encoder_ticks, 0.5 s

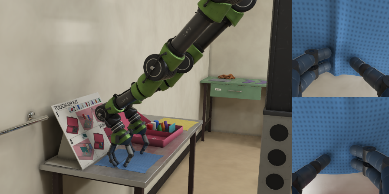R joints -15 35 23 9 -97 13, 512 -90 867, 0 -1 -100, 100 0 0, 29, tips 0 -24 145, 12 22 146, -12 23 146. L joints -14 35 23 9 -97 12, 515 95 867, 0 0 -100, -100 0 0, 27, tips 0 22 146, 12 -22 146, -12 -22 146. Torso joints 844. Base. Camera -100 1437 1418, 35 -92 -17, -93 -35 2
1880,2450,2311,2153,940,2194,29,0,-24,145,12,22,146,-12,23,146,1888,2449,2312,2151,940,2185,27,0,22,146,12,-22,146,-12,-22,146,844,0,0,2048

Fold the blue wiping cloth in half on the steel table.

1880,2453,2300,2153,945,2193,14,0,-16,145,12,14,146,-12,15,146,1888,2490,2222,2151,977,2178,10,0,12,146,12,-14,147,-12,-13,147,844,0,0,2048
